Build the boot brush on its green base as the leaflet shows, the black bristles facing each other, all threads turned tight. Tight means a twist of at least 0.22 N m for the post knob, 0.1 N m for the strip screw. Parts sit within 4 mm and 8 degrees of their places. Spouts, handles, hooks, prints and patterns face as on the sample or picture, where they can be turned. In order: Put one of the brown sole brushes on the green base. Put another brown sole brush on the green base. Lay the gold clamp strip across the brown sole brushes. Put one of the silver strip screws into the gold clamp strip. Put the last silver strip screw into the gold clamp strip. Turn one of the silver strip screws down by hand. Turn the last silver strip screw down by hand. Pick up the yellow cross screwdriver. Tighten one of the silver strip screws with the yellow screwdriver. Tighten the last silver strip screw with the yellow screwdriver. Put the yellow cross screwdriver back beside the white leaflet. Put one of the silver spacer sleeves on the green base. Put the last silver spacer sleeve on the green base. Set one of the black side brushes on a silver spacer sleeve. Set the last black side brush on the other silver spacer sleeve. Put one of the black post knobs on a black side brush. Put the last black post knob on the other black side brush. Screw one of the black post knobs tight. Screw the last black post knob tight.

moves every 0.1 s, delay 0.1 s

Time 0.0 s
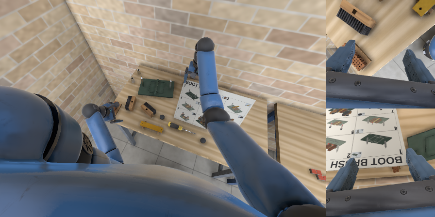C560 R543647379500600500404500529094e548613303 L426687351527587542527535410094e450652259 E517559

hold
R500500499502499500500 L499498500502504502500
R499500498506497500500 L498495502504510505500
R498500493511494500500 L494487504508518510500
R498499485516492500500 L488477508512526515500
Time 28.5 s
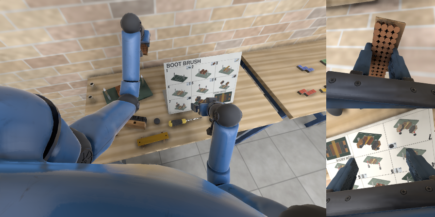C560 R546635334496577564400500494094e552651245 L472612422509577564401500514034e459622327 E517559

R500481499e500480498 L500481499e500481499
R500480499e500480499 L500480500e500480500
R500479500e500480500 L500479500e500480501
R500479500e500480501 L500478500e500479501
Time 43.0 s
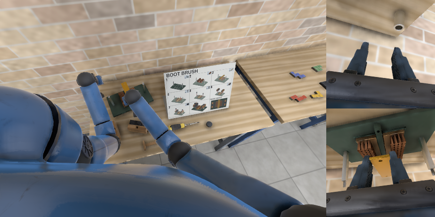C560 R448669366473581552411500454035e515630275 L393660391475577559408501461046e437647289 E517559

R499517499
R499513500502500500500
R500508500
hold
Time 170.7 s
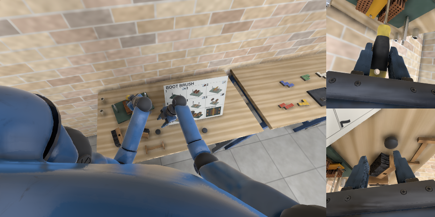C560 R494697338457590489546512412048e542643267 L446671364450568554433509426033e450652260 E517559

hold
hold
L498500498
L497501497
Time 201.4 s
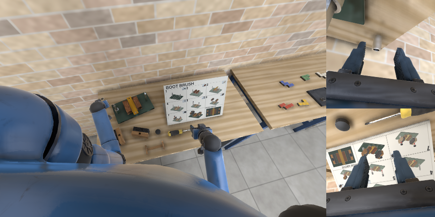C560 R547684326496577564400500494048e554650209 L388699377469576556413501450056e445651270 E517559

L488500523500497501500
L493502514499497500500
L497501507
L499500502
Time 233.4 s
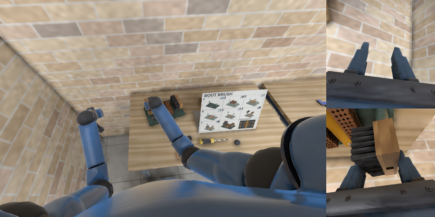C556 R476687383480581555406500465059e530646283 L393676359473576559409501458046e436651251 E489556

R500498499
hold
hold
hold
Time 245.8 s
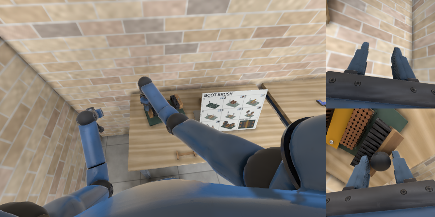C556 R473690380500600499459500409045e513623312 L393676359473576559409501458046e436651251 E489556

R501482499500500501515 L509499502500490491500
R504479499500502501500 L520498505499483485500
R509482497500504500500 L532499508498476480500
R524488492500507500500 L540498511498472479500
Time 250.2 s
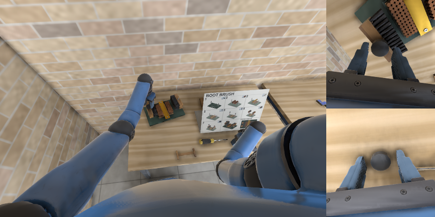C556 R624718326500600500402500481060e566650271 L473684380500600500589500455046e457620302 E489556

hold
R500499499500500500460
R500499499500500500460
R500500500500500500460
R500500500
hold
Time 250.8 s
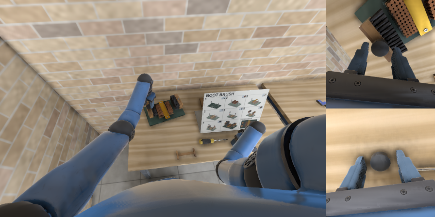C556 R624718326500600500402500481060e566650271 L473684380500600500589500455046e457620302 E489556

R500499500500500500460
R500499500500500500466
hold
hold
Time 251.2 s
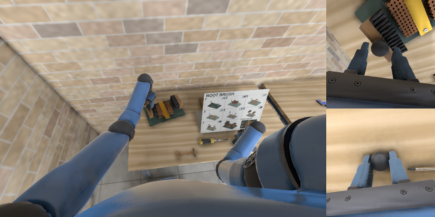C556 R624718326500600500402500481034e566650271 L473684380500600500589500455046e457620302 E489556

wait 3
R500492500
R500484500500499500500
R497482500500496501500
R492483501501491502500
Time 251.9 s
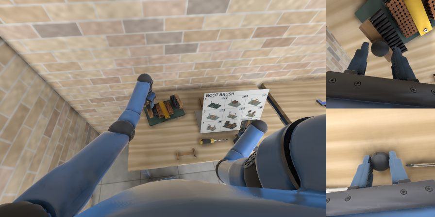C556 R624714326500600501402500480034e566650270 L473684380500600500589500455046e457620302 E489556

R480483503503482502500
R466482505504473502500
R455480508504468501500
R450480511503467499500
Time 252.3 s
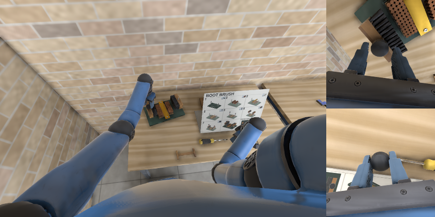C556 R609705328497600505417500444034e558652266 L473684380500600500589500455046e457620302 E489556

R448480514503467498500
R449480516503467498500
R450480518502467498500
R451480520502467498500
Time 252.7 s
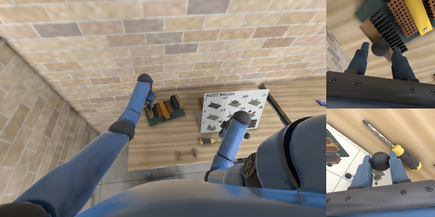C556 R587696335498600507455505411034e552653261 L473684380500600500589500455046e457620302 E489556

R451480523502467498500
R452480526502467497500
R454481529501468497500
R456482532501468497500
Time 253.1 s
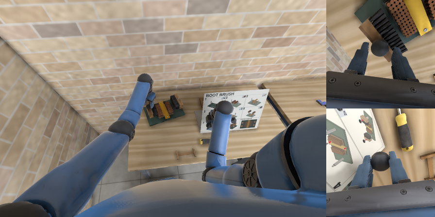C556 R566687346499600509504509400034e551652267 L473684380500600500589500455046e457620302 E489556

R458484535500468497500
R459485538500467496500
R461487541500468496500
R463489543500468497500
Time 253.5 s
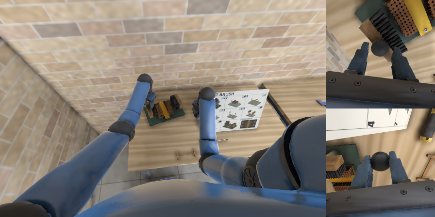C556 R548681363501600508552506415034e548649283 L473684380500600500589500455046e457620302 E489556

R466492546499468497500
R469495547499469498500
R472500549498469498500
R476504549498470498500
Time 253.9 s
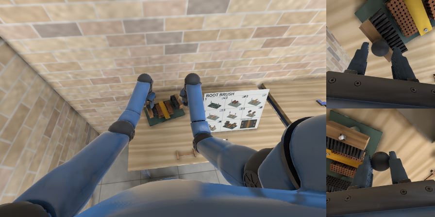C556 R533679383502600505587501450034e542638303 L473684380500600500589500455046e457620302 E489556

R481509544498473500500
R487512535497477501500
R493512522497483501500
R498510510498489501500
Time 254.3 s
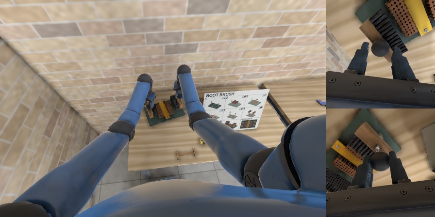C556 R527684399500600500599500484034e538624319 L473684380500600500589500455046e457620302 E489556

R500506503500494501500
hold
hold
hold
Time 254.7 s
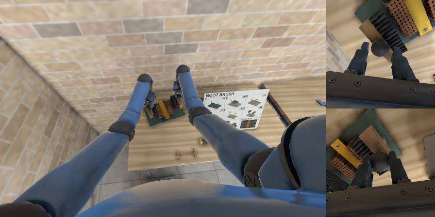C556 R526685400499600500599501489034e538623321 L473684380500600500589500455046e457620302 E489556

R501502500
R501505500499501500500
R501505499
R500504499
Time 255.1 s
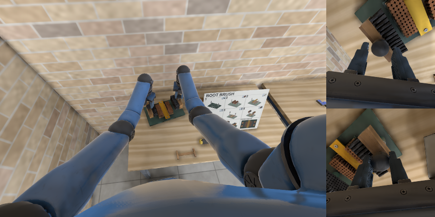C556 R527687400499600499599500488034e539623321 L473684380500600500589500455046e457620302 E489556

R500504499
R500503500
R500501500
hold
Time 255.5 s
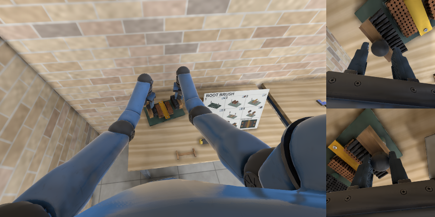C556 R527688400499600499599500488034e539622321 L473684380500600500589500455046e457620302 E489556

hold
R500502499
R500503499
R500503500
R500502500
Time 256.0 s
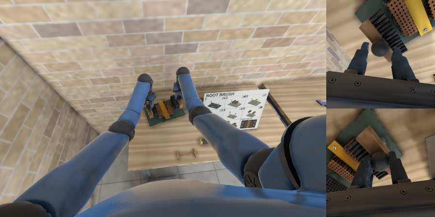C556 R527689400499600499599500488034e538623321 L473684380500600500589500455046e457620302 E489556

hold
hold
L500506499
L499511499
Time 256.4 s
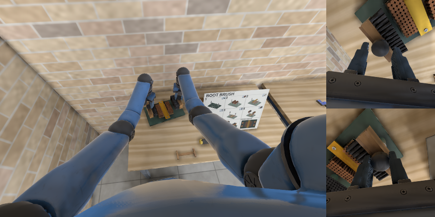C556 R527690400499600499599501488034e539622321 L473684380500600500589500455046e457620302 E489556

L499512499
L499511499500500500460
L500506499500500500460
L500501500500500500460
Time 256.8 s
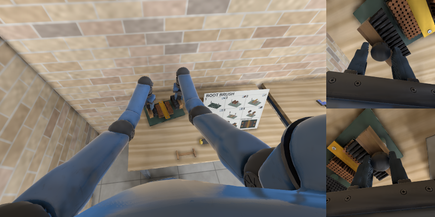C556 R527690400499600499599501488034e539622321 L473689380500600500589500455046e457620302 E489556

hold
L500500500500500500464
hold
R500500500500504500500 L500500500501504500500
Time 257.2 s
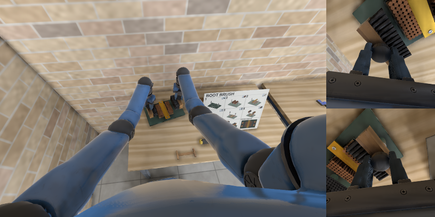C556 R527690400499600499599501488034e538622321 L473690380500600500589500455035e457619303 E489556

R500500500500524500500 L500500500501524500500
R500500500500546499500 L500500500500546500500
R501500500500556499500 L500500500500556500500
R501500500500558500500 L500500500500557500500
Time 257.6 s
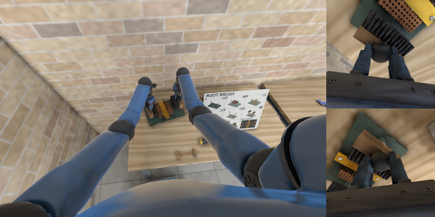C556 R527690400499600499588500453034e538622321 L473690380500600500567500426035e457620302 E489556

R501500500499557500500 L500500500500557500500
R501500500499557499500 L500500499500558500500
R501500500499558499500 L500500499500558500500
R501500499499558500500 L500500499500558500500
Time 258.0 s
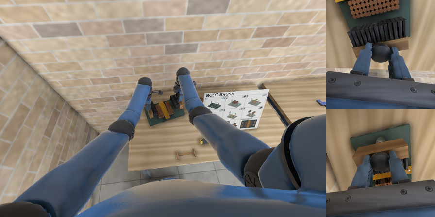C556 R527690400499600500520500402034e539623321 L473690380500600500485500401035e457620303 E489556

R501500499499557500500 L500500499500557500500
R501500499499558500500 L500500499500558500500
R501500499499558500500 L500500499500558500500
R501500499499558500500 L500500499500558500500
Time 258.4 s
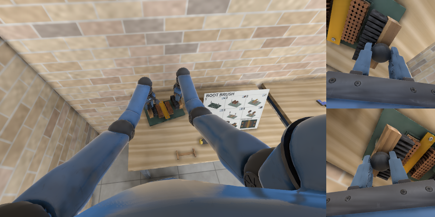C556 R527690400499600501437500423034e539623320 L473690380500600500414500449035e457620302 E489556

R501500499499558500500 L500500499500557500500
R501500499499557500500 L500500499500557500500
R500500499499558500500 L500500499500558500500
R500500499499558500500 L500500499500558500500
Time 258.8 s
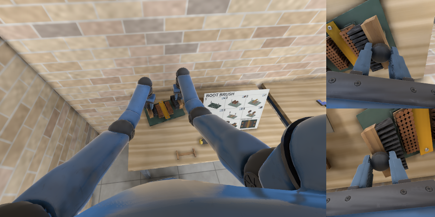C556 R527690400500600501401500511034e538623321 L473690380500600500410500544035e457620302 E489556

R500500499499558501500 L499500499500558500500
R500500499499558501500 L499500499500558500500
R500500499500558500500 L500500499500558500500
R501500499500558500500 L500500499500558500500
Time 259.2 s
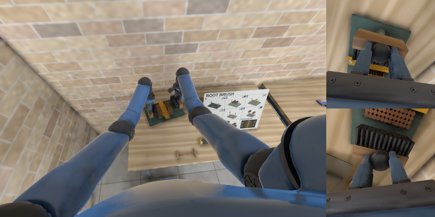C556 R527690400500600500446500584034e538623321 L473690380500600500478500598035e457620302 E489556

R500500499500558500500 L499500499500558500500
R500500499500558500500 L499500499500557500500
R500500499500557500500 L499500499500557500500
R500500499499557500500 L500500500500558500500
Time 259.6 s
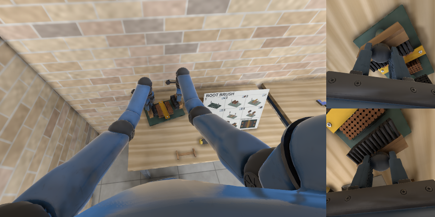C556 R527690400500600500531500595034e538623321 L473690380500600500561500579035e457620302 E489556

R500500499499558500500 L499500500500558500500
R500500500500554500511 L500500500500553500510
R500500500500533500500 L500500500500533500500
R500500500499511500500 L500500500500511500500
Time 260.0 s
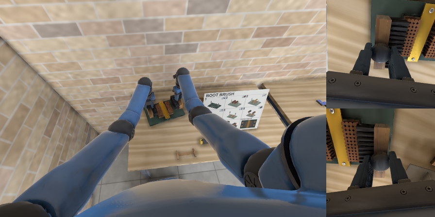C556 R527690400500600500590500543034e538623321 L473690380500600500599500510035e457620302 E489556

L500500500500502500500
hold
hold
R500499499
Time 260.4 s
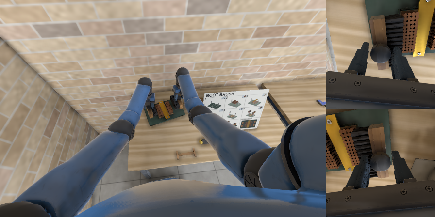C556 R527690400500600499592500539045e538622322 L473690380500600500600500506045e457620302 E489556

hold
hold
hold
R500500500500475500500 L500500500500475500500
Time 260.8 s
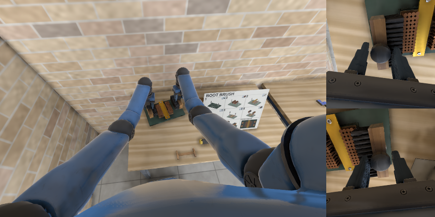C556 R527690400500600499592500539045e538622322 L473690380500600500600500506045e457620302 E489556

R500500500501451500500 L500500500500451500500
R500499500501443500500 L500499499500443500500
R500499500500442500500 L500499499500442500500
R500499500500442500500 L500500500500442500500
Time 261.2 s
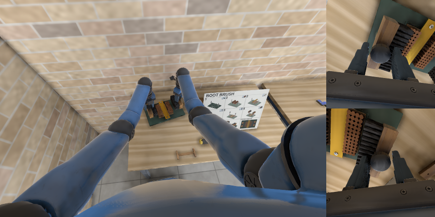C556 R527690400500600500554500584045e538623321 L473690380500600500580500560045e457620302 E489556

R500500500500443500500 L500500500500443500500
R500500499500443500500 L500499500500443500500
R500499500500442500500 L500500499500442500500
R500500500500442500500 L500500500500442500500
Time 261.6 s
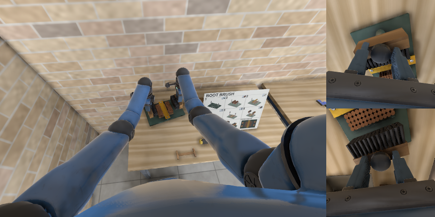C556 R527690400500600500459500591045e538623321 L473690380500600500492500600045e457620302 E489556

R500500500500442500500 L500499500500443500500
R500500499500442500500 L500499500500442500500
R500499499500442500500 L500500499500442500500
R500499500500443500500 L500500499500442500500
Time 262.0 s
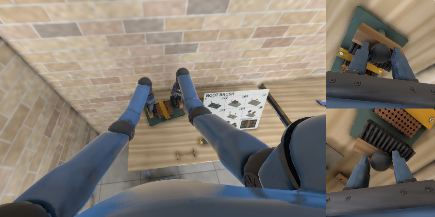C556 R527690400500600500407500536045e538623321 L473690380500600500425500566045e457620302 E489556

R500500500500443500500 L500499500500443500500
R500500500500443500500 L500499500500443500500
R500499500500442500500 L500500500500442500500
R500499500500442500500 L500500499500442500500
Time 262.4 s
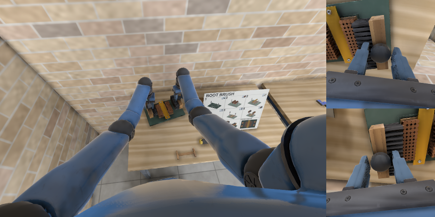C556 R527690400500600500419500442045e538623321 L473690380500600500404500473045e457620302 E489556

R500500499500442500500 L500499500500443500500
R500500499500443500500 L500500500500443500500
R500499500500443500500 L500500500500442500500
R500499500500442500500 L500500499500442500500
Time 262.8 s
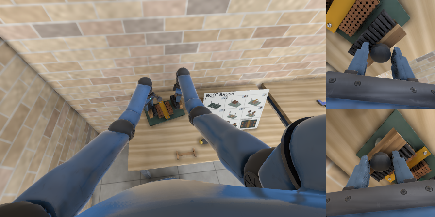C556 R527690400500600500483500401045e538623321 L473690380500600500450500413045e457619303 E489556

R500500500500442500500 L500499500501443500500
R500500499500443500500 L500499500501443500500
R500499499500443501500 L500500499500442500500
R500500499500442501500 L500500499500442500500
